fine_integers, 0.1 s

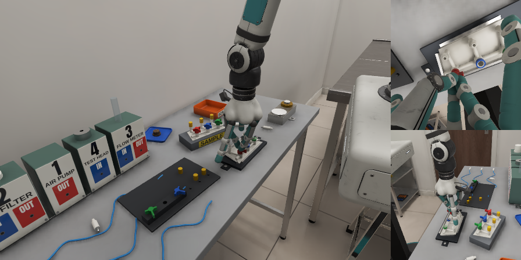R 401 -77 60, 0 0 -100, -100 -5 0, 0, tips 0 -7 147, 94 -30 143, 5 2 149, -6 2 149, -96 -31 143. Camera 191 502 452, 47 -74 -49, -86 -51 -5
40062,-7736,5965,-22744,21643,-27,0,0,-687,14715,9354,-3039,14335,456,202,14919,-630,214,14896,-9569,-3105,14274

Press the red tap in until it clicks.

40161,-7741,5945,-22764,21635,78,2643,0,1713,12915,9354,-3039,14235,-1244,-1798,13319,1070,-1486,13296,-10069,-3305,13874
